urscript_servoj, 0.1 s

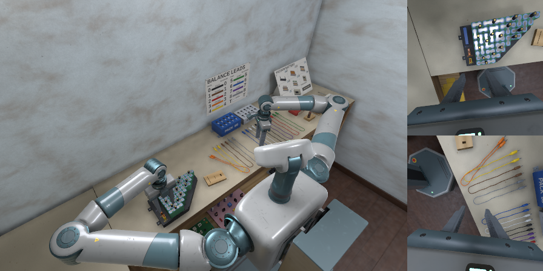R joints 116 73 -108 126 -80 91 -8, 451 -395 188, 0 0 -100, 87 -50 0, 60. L joints 106 56 -97 135 -80 88 78, 433 253 176, 0 0 -100, 0 -100 0, 60. Torso joints 658. Base. Camera -139 413 1093, 61 -43 -66, -60 -80 -5
servoj([2.0330, 1.2706, -1.8871, 2.1974, -1.3934, 1.5946, -0.1380]) # right
rq_move(136) # right
servoj([1.8478, 0.9767, -1.6991, 2.3508, -1.3912, 1.5351, 1.3641]) # left
rq_move(136) # left
set_torso([0.658])
set_base([0.000, 0.000, 0.0000])

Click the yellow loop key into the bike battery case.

halt
